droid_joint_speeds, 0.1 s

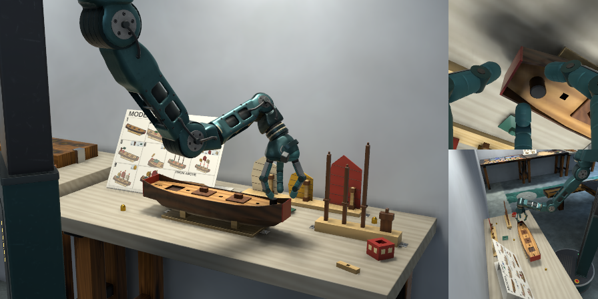R joints -17 29 79 -39 -93 -116, 558 73 879, 0 -2 -100, -58 82 -2, 51, tips 0 -35 153, 29 17 153, -29 17 153. Torso joints 706. Base. Camera -227 -1280 1377, 40 89 -24, 91 -41 0

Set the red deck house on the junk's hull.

[0.48, -0.11, 0.05, 0.10, 0.28, -0.24, 0.52, 0.000, 0.000, 0.000, 0.000, 0.000, 0.000, 0.000, 0.000, 0.000, 0.000, 0.000, 0.000, 0.00]
